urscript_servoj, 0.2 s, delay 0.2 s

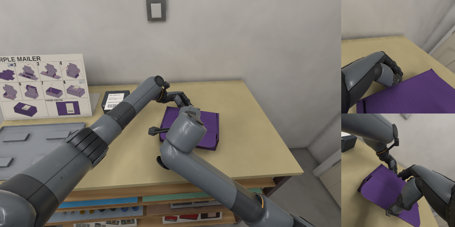R joints 29 15 -53 113 -15 -93 63, 531 24 982, 25 -1 -97, 97 -5 25, 96, tips 17 -9 122, 29 104 124, 6 107 125, -18 107 121. L joints 52 19 -27 49 84 -56 14, 713 17 905, -30 -74 -60, -95 26 16, 0, tips 16 -43 122, 24 -54 125, 6 -52 125, -13 -52 121. Torso joints 686. Base. Camera 131 13 1444, 70 11 -70, 15 -99 0
servoj([0.5044, 0.2562, -0.9295, 1.9735, -0.2547, -1.6304, 1.1023]) # right
rq_move(0) # right
set_thumb([0.017, -0.009, 0.122]) # right
set_index([0.029, 0.104, 0.124]) # right
set_middle([0.006, 0.107, 0.125]) # right
set_ring([-0.018, 0.107, 0.121]) # right
servoj([0.9079, 0.3274, -0.4795, 0.8612, 1.4630, -0.9710, 0.2406]) # left
rq_move(255) # left
set_thumb([0.016, -0.043, 0.122]) # left
set_index([0.024, -0.054, 0.125]) # left
set_middle([0.006, -0.052, 0.125]) # left
set_ring([-0.013, -0.052, 0.121]) # left
set_torso([0.686])
set_base([0.000, 0.000, 0.0000])

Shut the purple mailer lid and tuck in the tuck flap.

servoj([0.5660, 0.2209, -0.8642, 1.9848, -0.1488, -1.7307, 1.0505]) # right
set_thumb([0.017, -0.013, 0.122]) # right
set_index([0.029, 0.105, 0.124]) # right
servoj([0.9037, 0.3303, -0.4800, 0.8737, 1.4595, -0.9684, 0.2486]) # left
set_thumb([0.016, -0.045, 0.122]) # left
set_index([0.024, -0.052, 0.125]) # left
set_middle([0.006, -0.050, 0.124]) # left
set_torso([0.684])
set_base([0.000, 0.000, 0.0003])
